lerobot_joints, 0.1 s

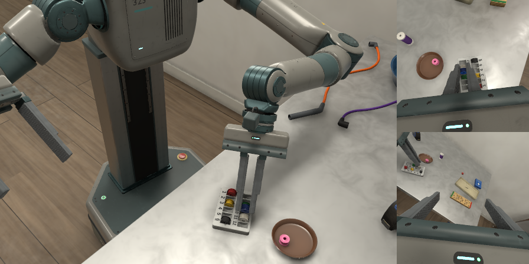R joints 4 64 44 135 -97 88 -8, 485 -461 258, 80 23 -55, 47 -81 35, 128. L joints 74 14 -74 104 -122 79 36, 628 -116 47, 35 -40 -85, -76 -65 -1, 17. Torso joints 642. Camera 973 -506 724, -59 44 -68, 60 80 1
{"right_j1.pos": 4.4, "right_j2.pos": 64.2, "right_j3.pos": 43.7, "right_j4.pos": 135.5, "right_j5.pos": -96.7, "right_j6.pos": 88.4, "right_j7.pos": -8.1, "right_grip.pos": 100, "left_j1.pos": 74.0, "left_j2.pos": 14.0, "left_j3.pos": -74.2, "left_j4.pos": 103.8, "left_j5.pos": -122.0, "left_j6.pos": 78.8, "left_j7.pos": 36.0, "left_grip.pos": 13, "t1.pos": 641.6}

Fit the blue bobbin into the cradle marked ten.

{"right_j1.pos": 4.4, "right_j2.pos": 64.2, "right_j3.pos": 43.7, "right_j4.pos": 135.5, "right_j5.pos": -96.7, "right_j6.pos": 88.3, "right_j7.pos": -8.0, "right_grip.pos": 100, "left_j1.pos": 73.5, "left_j2.pos": 14.0, "left_j3.pos": -74.6, "left_j4.pos": 103.4, "left_j5.pos": -122.5, "left_j6.pos": 78.5, "left_j7.pos": 35.7, "left_grip.pos": 11, "t1.pos": 641.6}
